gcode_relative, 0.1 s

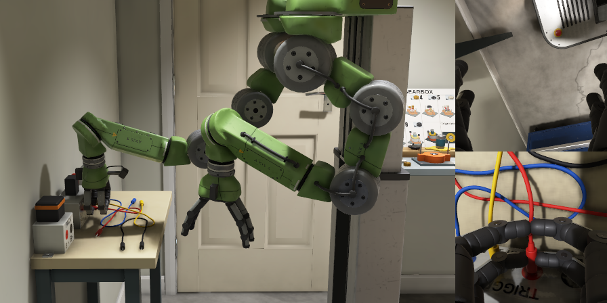R 584 -192 31, -1 -23 -97, 2 97 -23, 0, tips 18 -6 130, 18 6 131, -18 11 129, -18 -10 129. L 255 113 77, 4 -9 -100, -93 35 -7, 126, tips 18 74 147, 18 -74 147, -18 -74 147, -18 74 147. Base. Camera 281 1348 550, -4 -97 -22, -100 4 1

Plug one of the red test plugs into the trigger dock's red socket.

T1 G91 G1 X2.7 Y0.0 Z-0.4
T2 G91 G1 X-0.6 Y0.1 Z0.2 A-0.1 B-0.2 C0.0 S126.1
